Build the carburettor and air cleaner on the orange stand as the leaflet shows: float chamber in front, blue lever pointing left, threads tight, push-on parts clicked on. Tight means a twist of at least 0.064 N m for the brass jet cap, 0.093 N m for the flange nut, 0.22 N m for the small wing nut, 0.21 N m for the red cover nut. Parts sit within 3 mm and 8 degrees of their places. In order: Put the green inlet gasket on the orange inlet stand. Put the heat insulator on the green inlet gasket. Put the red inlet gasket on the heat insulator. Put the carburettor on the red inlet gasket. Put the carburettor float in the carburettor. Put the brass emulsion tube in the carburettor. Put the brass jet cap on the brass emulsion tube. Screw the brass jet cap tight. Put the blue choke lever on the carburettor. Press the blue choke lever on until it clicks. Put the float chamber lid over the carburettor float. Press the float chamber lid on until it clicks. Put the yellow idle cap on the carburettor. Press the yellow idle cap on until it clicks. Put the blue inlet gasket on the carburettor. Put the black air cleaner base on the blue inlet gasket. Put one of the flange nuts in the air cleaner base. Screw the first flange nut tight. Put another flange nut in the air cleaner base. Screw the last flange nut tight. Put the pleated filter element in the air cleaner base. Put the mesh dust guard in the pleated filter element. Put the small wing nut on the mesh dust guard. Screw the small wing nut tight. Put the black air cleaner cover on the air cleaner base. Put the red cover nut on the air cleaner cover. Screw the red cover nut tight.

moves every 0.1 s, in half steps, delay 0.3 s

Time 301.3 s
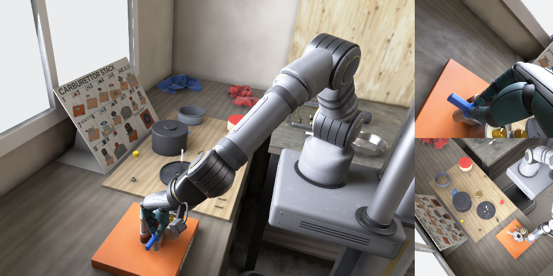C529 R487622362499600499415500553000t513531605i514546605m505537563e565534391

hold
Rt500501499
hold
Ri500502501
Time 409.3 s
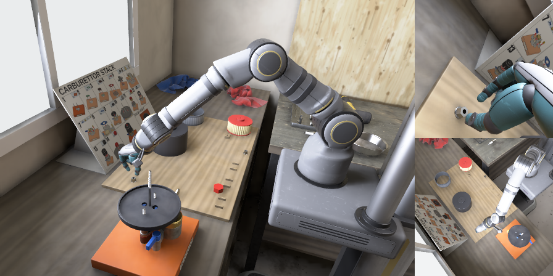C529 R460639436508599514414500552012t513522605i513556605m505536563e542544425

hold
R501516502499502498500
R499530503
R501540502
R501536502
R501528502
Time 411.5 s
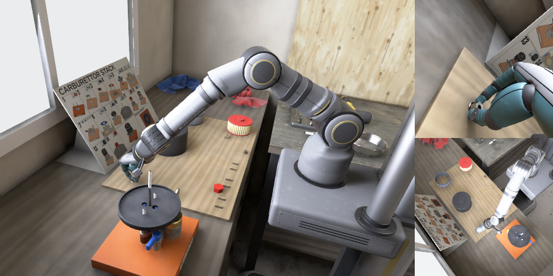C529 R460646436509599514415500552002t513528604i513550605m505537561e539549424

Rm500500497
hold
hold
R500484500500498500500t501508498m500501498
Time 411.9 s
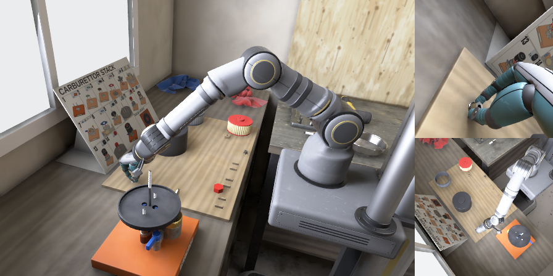C529 R460646436509599514415500552002t513529605i513550606m505537557e539549424

R502466495500496500500
R507444480500488500500
R512430465500478500500
R519418443500466500500
R525410426500458500500
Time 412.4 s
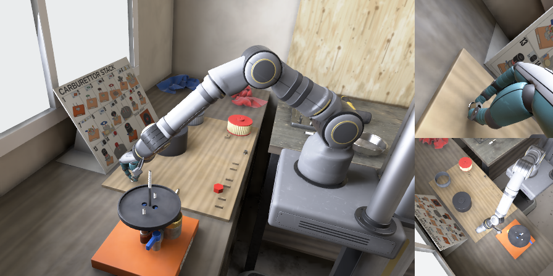C529 R460645436509598515414500552002t513529605i513550606m505538555e540548424

R530402411500454500500
R531400404500452500500
R532400401500450500500
R532400400500450500500
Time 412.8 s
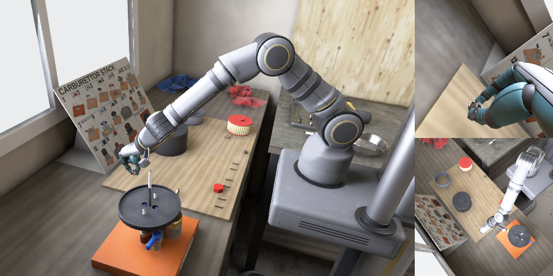C529 R462633429507598516408500539002t513529605i513550606m505538554e546539423

R533400399499450498500
R533400399499450498500
R533400399499450498500
R533400399500450500500
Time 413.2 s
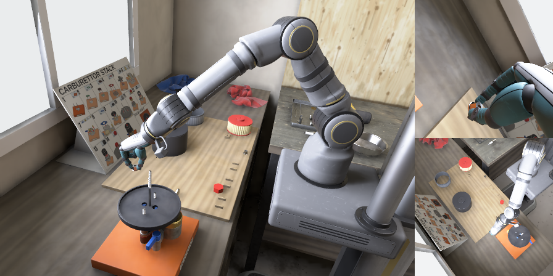C529 R467618414502598517401500513002t513529605i513550606m505538554e556529423

R533402397500450500500
R533404397500450500500e530486510
R532410395500450500500
R532420400499452498500
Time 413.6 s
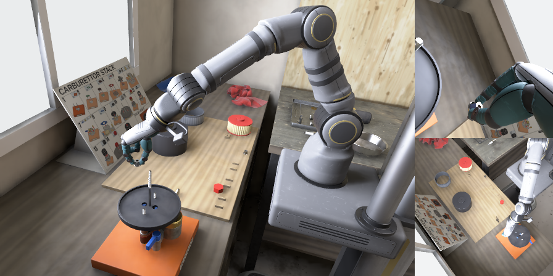C529 R472603398498598517401500487002t513529605i513550606m505538554e564524424

R529448409499456498500
R526484423497462499500
R516540448498474501500
R509584473
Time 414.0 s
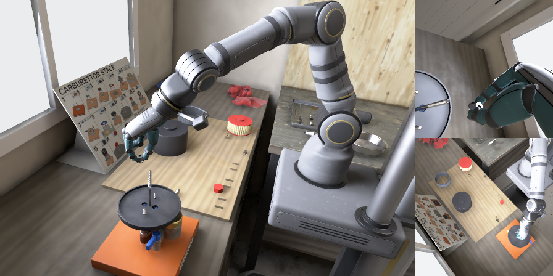C529 R477588381493598517408500461002t513529605i513550606m505538554e569522425

R503610490500494500500
R502612499
R501596502
R501574502
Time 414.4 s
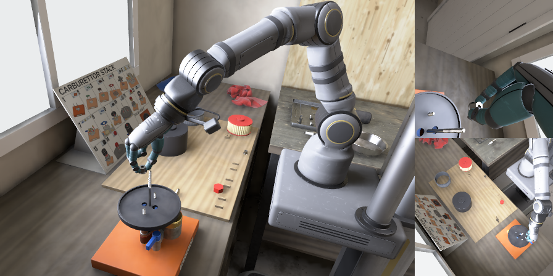C529 R480590371491598515416500446002t513529605i513550606m505538554e567523424

R501548502
hold
hold
hold
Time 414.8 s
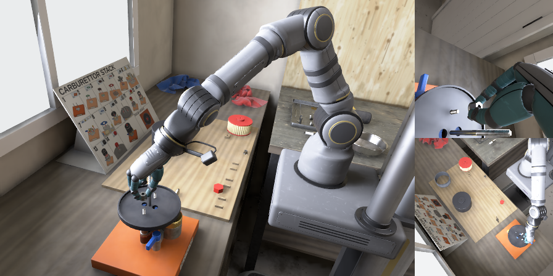C529 R480605371491598515416500446002t513529605i513550606m505538554e562525422

hold
hold
R501500502
R501504504
R501506504498498501500
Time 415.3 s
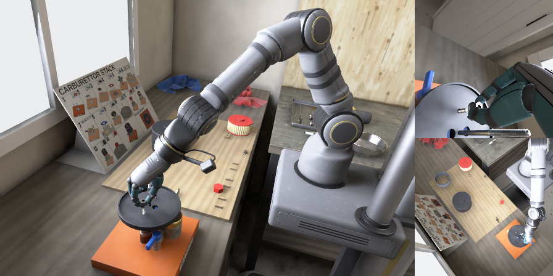C529 R480609371491598515416500446002t513529605i513550606m505538554e561526421

R501508504
R501510504
R501512502
R501512502
R501512502
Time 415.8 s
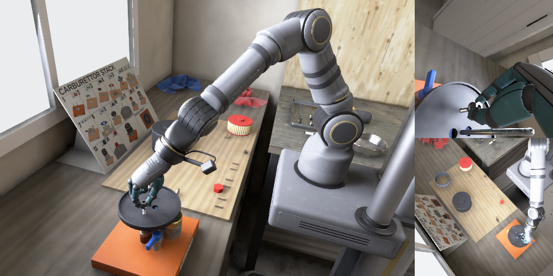C529 R480611371490599514417500445002t513529605i513550606m505538554e561526421

R501512502
R501514502
R499514503
R499514503
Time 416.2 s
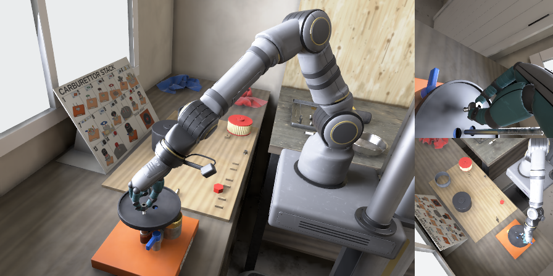C529 R480613371490599514417500445002t513529605i513550606m505538554e560526421

hold
hold
hold
hold
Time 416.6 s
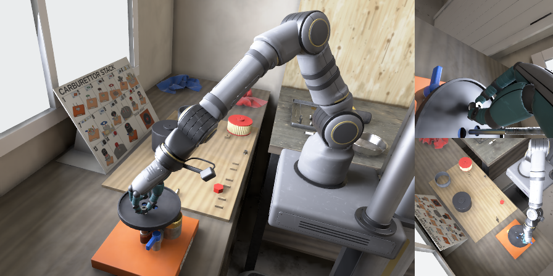C529 R480615371490599514417500445002t513529605i513550606m505538554e560527420

hold
R501500502500522500500
R499500503500544500500
R498500501500564500500
R499500503500572500500
R497500503500574500500
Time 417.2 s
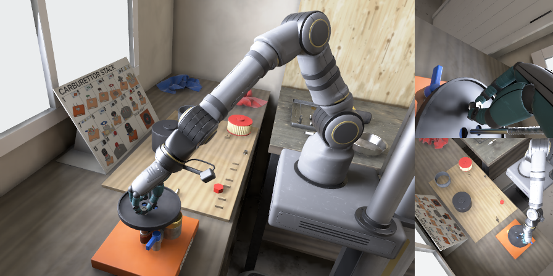C529 R480615371491599514414500449002t513529605i513550606m505538554e560527419

R499500503500574500500
R499500503501574502500
R499500503501574502500e480526465
R500500504501574502500
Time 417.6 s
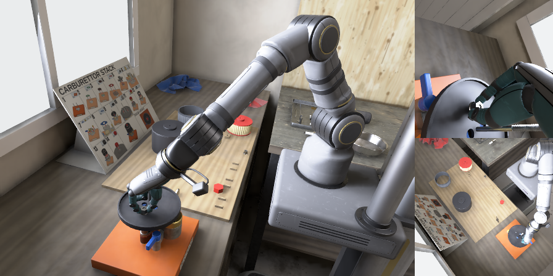C529 R480615371497599516402500483002t512529605i513550606m505538554e561527411

R500500504500574500500
R500500504500574500500
R500500504500574500500
R500500504500574500500
